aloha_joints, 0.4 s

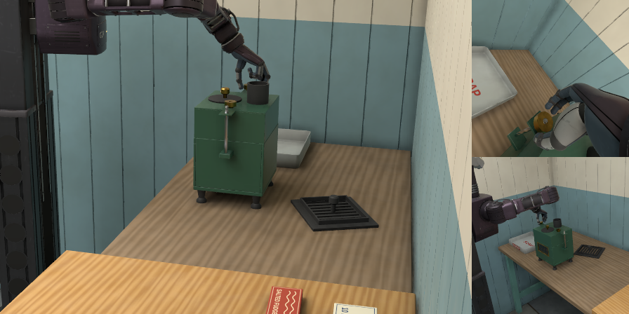R joints 97 24 -111 107 52 -67 90, 524 -2 268, 0 0 -100, 100 10 0, 40, tips 13 13 104, 20 66 105, 5 66 106, -9 34 55, -18 32 49. Torso joints 711. Base. Camera 516 -1966 683, -1 95 -30, 100 2 3
[1.697, 0.420, -1.930, 1.863, 0.905, -1.161, 1.577, 0.50, 0.013, 0.013, 0.104, 0.020, 0.066, 0.105, 0.005, 0.066, 0.106, -0.009, 0.034, 0.055, -0.018, 0.032, 0.049, 0.711, 0.000, 0.000, 0.000]

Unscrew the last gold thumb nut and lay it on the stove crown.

[1.691, 0.424, -1.927, 1.801, 0.922, -1.123, 1.520, 0.50, 0.013, 0.013, 0.105, 0.020, 0.066, 0.105, 0.005, 0.066, 0.106, -0.009, 0.034, 0.055, -0.018, 0.032, 0.050, 0.711, 0.000, 0.000, 0.000]
